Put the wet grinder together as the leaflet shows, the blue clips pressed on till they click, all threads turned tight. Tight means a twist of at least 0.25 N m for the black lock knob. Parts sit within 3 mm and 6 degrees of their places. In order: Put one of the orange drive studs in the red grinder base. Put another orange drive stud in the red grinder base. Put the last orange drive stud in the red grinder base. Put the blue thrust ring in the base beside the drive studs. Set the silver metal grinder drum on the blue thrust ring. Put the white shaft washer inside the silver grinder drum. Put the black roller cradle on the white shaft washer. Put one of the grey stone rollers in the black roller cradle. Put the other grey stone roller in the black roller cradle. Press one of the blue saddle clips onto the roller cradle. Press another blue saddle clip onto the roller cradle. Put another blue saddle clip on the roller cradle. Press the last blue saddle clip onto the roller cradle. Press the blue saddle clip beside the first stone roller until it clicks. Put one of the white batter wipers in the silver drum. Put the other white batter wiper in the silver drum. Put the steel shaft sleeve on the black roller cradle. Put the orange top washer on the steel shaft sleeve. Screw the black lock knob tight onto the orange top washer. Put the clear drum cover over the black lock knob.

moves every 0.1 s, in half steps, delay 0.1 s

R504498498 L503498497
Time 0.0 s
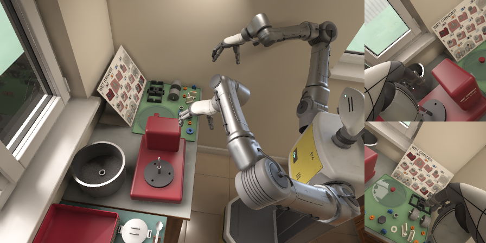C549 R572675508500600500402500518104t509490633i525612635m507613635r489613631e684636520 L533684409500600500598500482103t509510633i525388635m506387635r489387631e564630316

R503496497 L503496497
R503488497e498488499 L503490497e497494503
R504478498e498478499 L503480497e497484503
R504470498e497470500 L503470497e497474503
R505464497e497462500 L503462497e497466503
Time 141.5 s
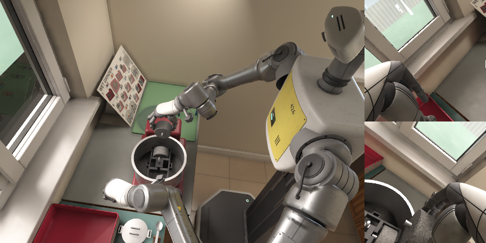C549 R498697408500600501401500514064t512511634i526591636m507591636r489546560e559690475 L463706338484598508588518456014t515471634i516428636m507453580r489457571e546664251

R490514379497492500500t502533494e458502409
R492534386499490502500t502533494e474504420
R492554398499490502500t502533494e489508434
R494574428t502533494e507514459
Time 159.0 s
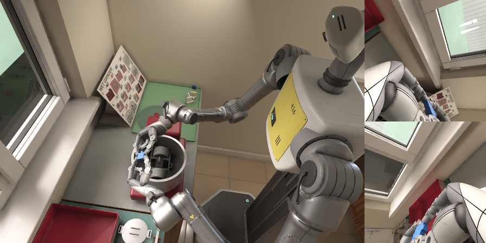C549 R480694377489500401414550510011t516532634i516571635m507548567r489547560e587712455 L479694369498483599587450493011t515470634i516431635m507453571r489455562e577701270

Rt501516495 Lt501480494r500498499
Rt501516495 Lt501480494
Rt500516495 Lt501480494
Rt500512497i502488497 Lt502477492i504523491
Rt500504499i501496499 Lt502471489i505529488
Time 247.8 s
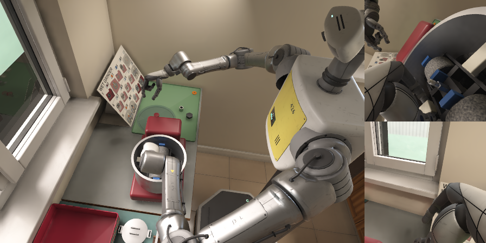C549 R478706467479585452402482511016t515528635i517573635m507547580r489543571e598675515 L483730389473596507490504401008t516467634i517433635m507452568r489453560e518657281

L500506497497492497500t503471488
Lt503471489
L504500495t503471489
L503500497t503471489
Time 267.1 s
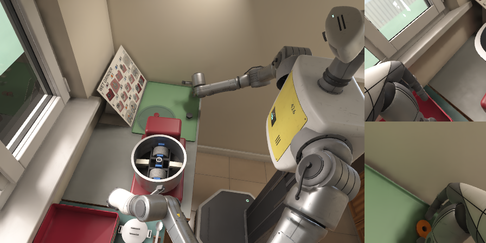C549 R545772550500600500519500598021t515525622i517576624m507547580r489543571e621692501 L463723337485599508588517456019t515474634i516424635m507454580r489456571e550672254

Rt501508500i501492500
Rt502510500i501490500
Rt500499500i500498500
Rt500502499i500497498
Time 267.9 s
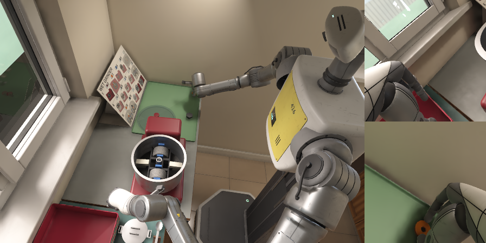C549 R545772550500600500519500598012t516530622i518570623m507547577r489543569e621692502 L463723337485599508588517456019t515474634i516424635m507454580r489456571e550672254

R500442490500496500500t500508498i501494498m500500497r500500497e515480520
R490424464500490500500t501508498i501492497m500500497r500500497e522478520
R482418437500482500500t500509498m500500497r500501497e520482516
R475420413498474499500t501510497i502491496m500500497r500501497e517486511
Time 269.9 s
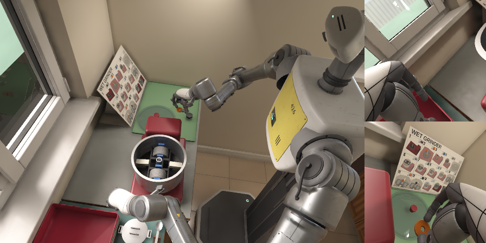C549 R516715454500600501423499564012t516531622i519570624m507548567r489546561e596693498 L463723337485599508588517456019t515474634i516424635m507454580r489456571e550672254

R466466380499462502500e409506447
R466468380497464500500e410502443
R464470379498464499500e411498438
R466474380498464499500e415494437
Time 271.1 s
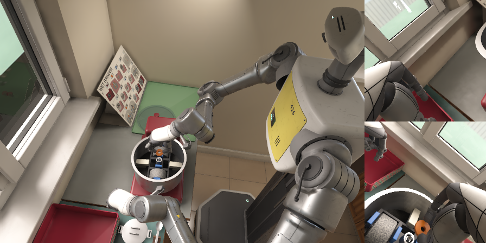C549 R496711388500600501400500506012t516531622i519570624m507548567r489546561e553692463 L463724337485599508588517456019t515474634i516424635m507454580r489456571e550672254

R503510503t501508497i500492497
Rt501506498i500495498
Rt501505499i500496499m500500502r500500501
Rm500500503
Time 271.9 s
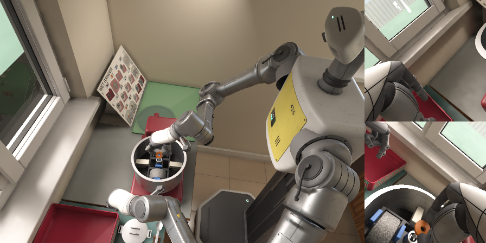C549 R496713388500600500400500505012t516531622i518570624m507548570r489545563e555693463 L463723337485599508588517456019t515474634i516424635m507454580r489456571e550672254

hold
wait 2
R503504505496500502500
R504508508490500502500
R504514508
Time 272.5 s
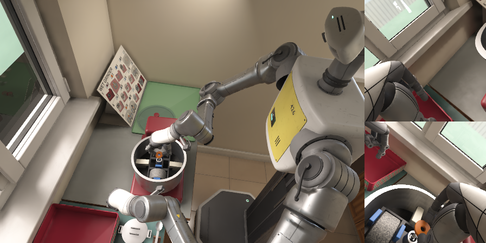C549 R496714388499600498400499505012t516531622i518570624m507548570r489545563e555693464 L463724337485599508588517456019t515474634i516424635m507454580r489456571e550672254

R505520504
R503522500
R503522500
R502522501
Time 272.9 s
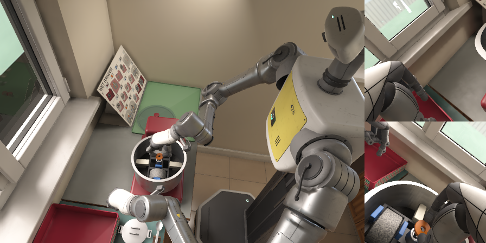C549 R496718388499600496400499505012t516531622i518570624m507548570r489545563e559695466 L463723337485599508588517456019t515474634i516424635m507454580r489456571e550672254

R503522503
R503520503
R503520503
hold
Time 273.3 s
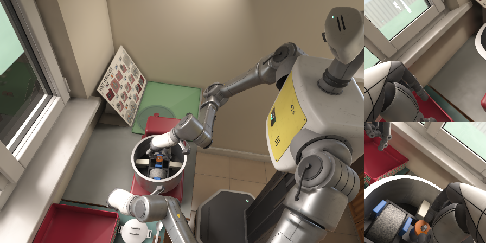C549 R496723389499600496400499505012t516531622i518570624m507548570r489545563e561696466 L463723337485599508588517456019t515474634i516424635m507454580r489456571e550672254

hold
Rt500505498i501494498
Rt500506498r500501499
Rt500505498i501495498m500500499
Rt500502500i500498500m500500499r500499500
R502500501t500499500i500501500m500500501r500499501
Rm500500501
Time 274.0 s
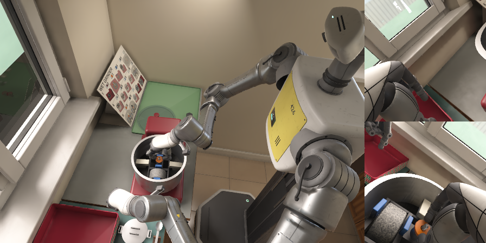C549 R496724389499600496400499505012t516531622i518570624m507548570r489546562e561697466 L463723337485599508588517456019t515474634i516424635m507454580r489456571e550672254

R502498501t500499500i500502500
R503480503t500498500e489490501
R503464503t499496500i499503500e483486502
R503470503t499495500i499504500m500499504r500499504
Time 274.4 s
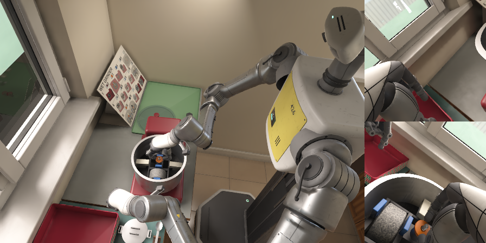C549 R496723389499600496400499505014t516530622i518572624m507548571r489545563e561696466 L463723337485599508588517456019t515474634i516424635m507454580r489456571e550672254

R502488501m500499506r500499506
Rt500499500m500500506r500499506
Rm500500505r500499504
hold
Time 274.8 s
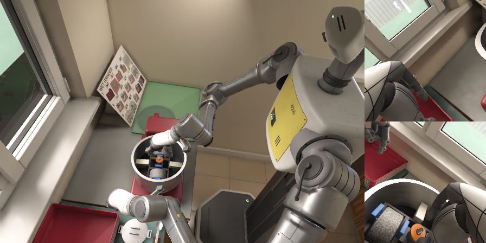C549 R496719389499600496400499505020t516525622i517576624m507547576r489544569e559695466 L463723337485598508588517456019t515474634i516424635m507454580r489456571e550672254

Rt499498503i499504504
Rt497488509i498516510
Rt495475512i499528511m499500501
Rt495471507i501528505r500500501
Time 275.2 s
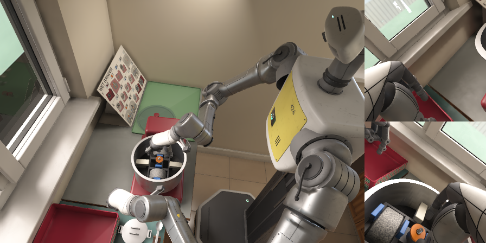C549 R496719389499600496400499505028t514521627i516583630m507547579r489543570e559695466 L463723337485599508588517456019t515474634i516424635m507454580r489456571e550672254

Rt496478501i501515500m500500501
Ri501507498
Rt499495499
hold
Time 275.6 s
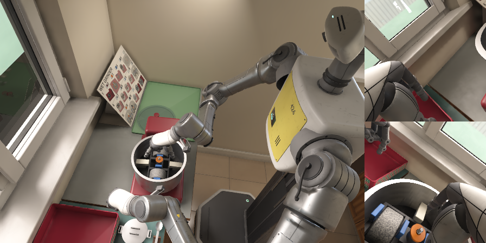C549 R496719389499600496400499505071t509492634i516610635m507547580r489543571e559695466 L463723337485599508588517456019t515474634i516424635m507454580r489456571e550672254

R502496504t500502500i500499500
R498482522t501506500i500496500
R495468545t502509501i500494500
R493456572t502510500i500494499
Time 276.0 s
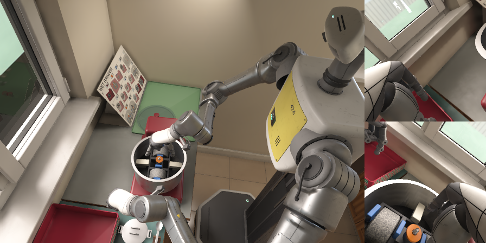C549 R495717391499600496400499505064t510495633i517603637m507547580r489543571e559694467 L463723337485598508588517456019t515474634i516424635m507454580r489456571e550672254

R496450594t502510500e509468574
R501454614t502510500i500494499e522462590
R505462625503500500500t502510500i500492499e539460598
R514476629t502510500i500490500e556462599
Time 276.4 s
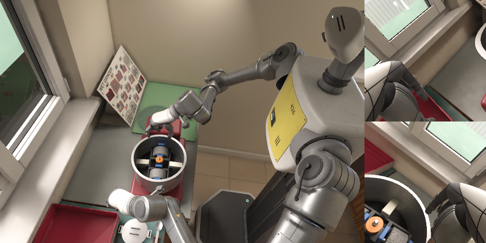C549 R494708412499600496400499505048t512508634i517596635m507547580r489543571e562689482 L463723337485599508588517456019t515474634i516424635m507454580r489456571e550672254

R521488630t502509500i500490500e572460599
R527502629t501503500i500494500
R532514629503500500500t500502500i499495500
R538526625
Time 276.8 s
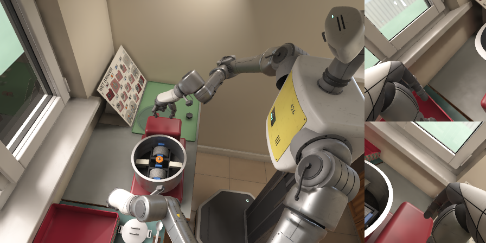C549 R498707439499600497400499505033t513517634i517585635m507547580r489543571e577681503 L463723337485598508588517456019t515474634i516424635m507454580r489456571e550672254

R541534621i500498500
R545544616t500498500
R549552609501498498500t500503500i501495500m500500499r500500499
R552562601t500500501i500501500m499500500r500501500e593456534
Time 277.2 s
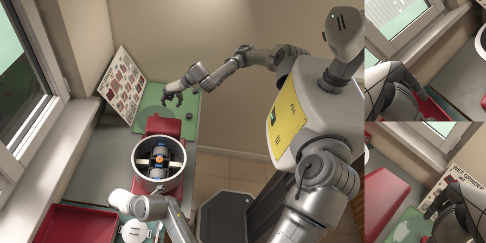C549 R507715464499600498400499504032t513517634i516582635m507547580r489543571e600671518 L463723337485598508588517456019t515474634i516424635m507454580r489456571e550672254

R554568595t500501500i499500500e588464522
R559578589502500501500t500501500i500502500r500500501e582478510
R562584579i500501500e575492499
R565594563503500500500m501500500e567508490
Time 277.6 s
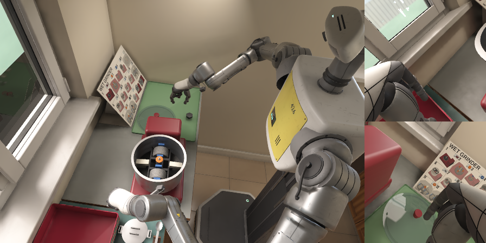C549 R518730484500600498400500503030t513518634i516582635m506547580r489544572e620663523 L463723337485599508588517456019t515474634i516424635m507454580r489456571e550672254

R565598550
R563598533
R555590518
R538574507
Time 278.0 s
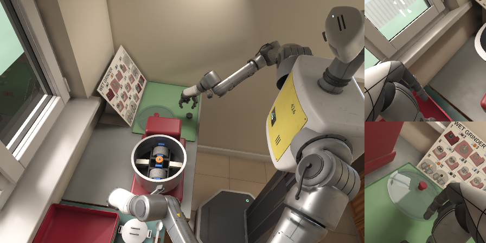C549 R531751494500600499400500503030t513519634i516583635m507547580r489543572e633667520 L463723337485599508588517456019t515474634i516424635m507454580r489456571e550672254

R521552499502500501500
R510528498
hold
hold
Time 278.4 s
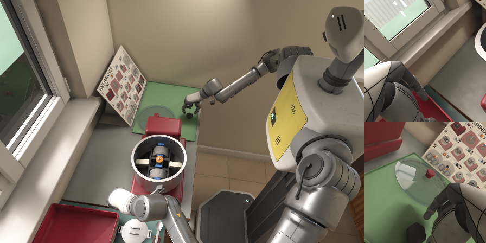C549 R535761495499600500400499503030t513519634i516583635m507547580r489543572e638674514 L463723337485599508588517456019t515474634i516424635m507454580r489456571e550672254

hold
hold
hold
R500498497
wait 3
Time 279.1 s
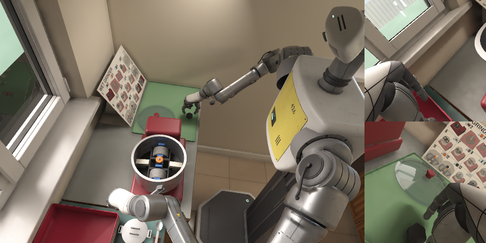C549 R535760494499600500400499503030t513519634i516583635m507547580r489543572e638674514 L463723337485599508588517456019t515474634i516424635m507454580r489456571e550672254

R503510500
R503524500500502500500
R501528498
R501524498
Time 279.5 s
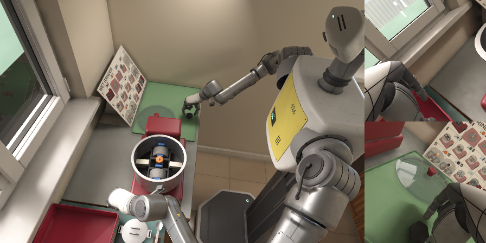C549 R535764494500600500400500504030t513519634i516583635m507547580r489543572e638676513 L463723337485599508588517456019t515474634i516424635m507454580r489456571e550672254

hold
hold
hold
R501500498
Rt500501500i500499500
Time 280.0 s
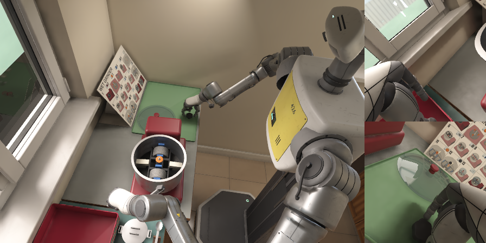C549 R535766494500600500400500504030t513519634i516583635m507547580r489543572e638678511 L463723337485599508588517456019t515474634i516424635m507454580r489456571e550672254

Rt501505500i500495500
Rt501508500i500492500
Rt502510500i500490500
Rt500502500i500497500r500500499
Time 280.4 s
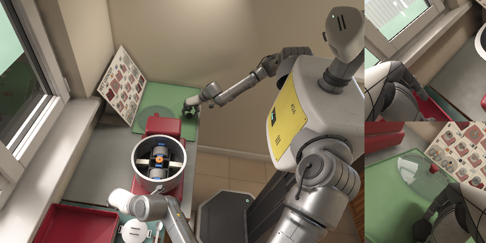C549 R535767494500600500400500504023t514523634i516578635m507547580r489543572e638678511 L463723337485599508588517456019t515474634i516424635m507454580r489456571e550672254

R502498501t500508498i501491498m500500498r500500497
R502498501t501516496i502484496m500500496
R501494498t501519495i502482495r500500497
R501484498t502521495i503480495m500500497r500500497
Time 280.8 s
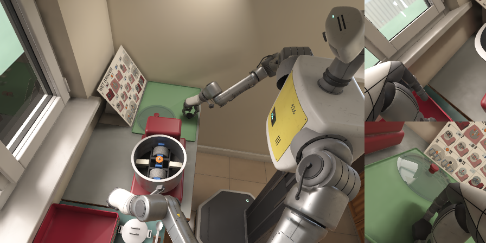C549 R535767495500600500400500504020t514525634i516576635m507547578r489543569e638678511 L463723337485599508588517456019t515474634i516424635m507454580r489456571e550672254

R501462498t502520495m500500497r500500497
R501436496500496500500t501520495m500500497r500500497
R497410482500488500500t502520495m500500497r500501497
R491394467501480498500t502520495m500500497r500501497e472416554
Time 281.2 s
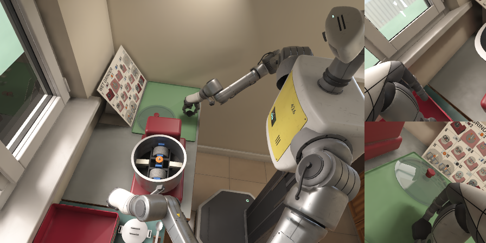C549 R535759494499600500400499503019t515526634i517575636m507547574r489543566e638674514 L463723337485599508588517456019t515474634i516424635m507454580r489456571e550672254

R483390448500474500500t502520495m500500497r500501497e456412554
R477392433500470500500t502520495m500500497r500501497e444420547
R473400422498468499500t502520495m500501497
R471404415498466499500t502520495r500501499
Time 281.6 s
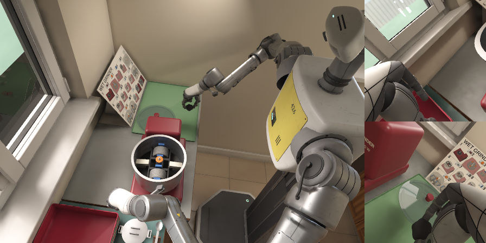C549 R531738484499600500401499486019t514526634i517575636m507547570r489545562e631657525 L463723337485599508588517456019t515474634i516424635m507454580r489456571e550672254

R469412408498466499500t502520495m500501499r500501499
R467416404500468500500t502520495
R464422401500468500500t502521495
R464426399498466499500t502521495
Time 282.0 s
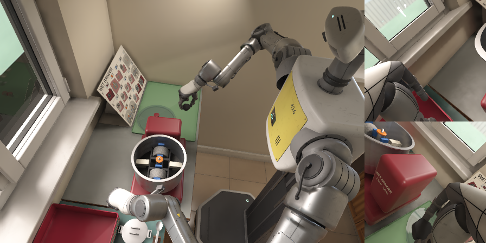C549 R524719466500600500407500463020t514526634i517575636m507548568r489546560e616649529 L463723337485599508588517456019t515474634i516424635m507454580r489456571e550672254

R463430393497466500500t502520495
R461434392497468500500t502520495i502480494
R461440389498468499500t502520495
R461444389500466500500t502520494
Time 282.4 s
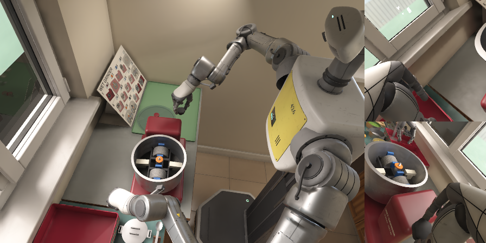C549 R516705444500600500418500443020t515526634i517575636m507548568r489546560e595651526 L463723337485599508588517456019t515474634i516424635m507454580r489456571e550672254

R461450386499466502500t502520495
R459456385497468500500t502520495
R458466384498468499500t502520495
R459478382500468500500t502520495
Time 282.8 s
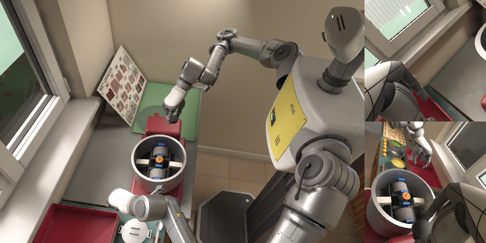C549 R507695421500600500434500425020t515526634i517575635m507548568r489546560e569653516 L463723337485599508588517456019t515474634i516424635m507454580r489456571e550672254

R459496382499468502500t502520495
R461518389499470502500t502520495
R469546414499474502500t502520495
R481568441499482502500t503520495
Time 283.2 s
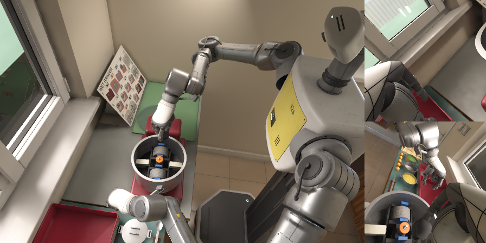C549 R498694396501600500454500411020t515526634i517575635m507548568r489546560e547656498 L463723337485599508588517456019t515474634i516424635m507454580r489456571e550672254

R491568472497490500500t503520495
R499556494t503520495
R503532505499500502500t503520495
Rt503520495
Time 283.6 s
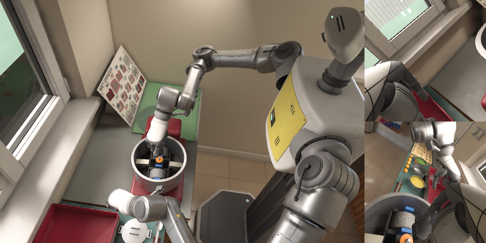C549 R496707387501600500462500407020t515526634i517575635m507548568r489546560e544662490 L463723337485599508588517456019t515474634i516424635m507454580r489456571e550672254

R502500501499500502500t503520495
R502500501t503520495
Rt503520495
hold
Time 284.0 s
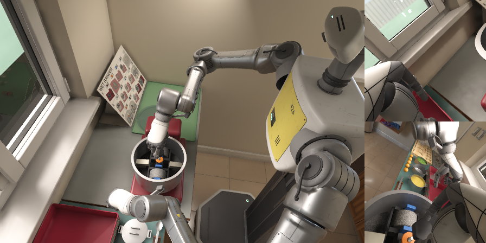C549 R496709387500600499463499407020t515526634i517575635m507548568r489546560e544664490 L463723337485599508588517456019t515474634i516424635m507454580r489456571e550672254

hold
R503498503
R503498505
hold
hold
